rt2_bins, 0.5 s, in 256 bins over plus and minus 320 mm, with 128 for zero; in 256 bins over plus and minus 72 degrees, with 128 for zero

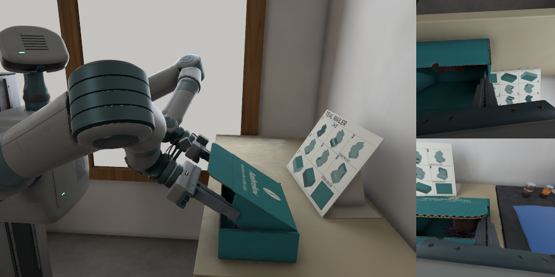R 595 -123 925, 84 0 -54, -5 -100 -8, 2. L 595 132 926, 84 0 -54, -5 99 -9, 2. Base. Camera 574 -800 1324, -6 95 -29, 100 7 1

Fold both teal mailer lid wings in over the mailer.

0 128 128 127 128 127 128 255 128 128 128 128 127 128 254 128 128 128
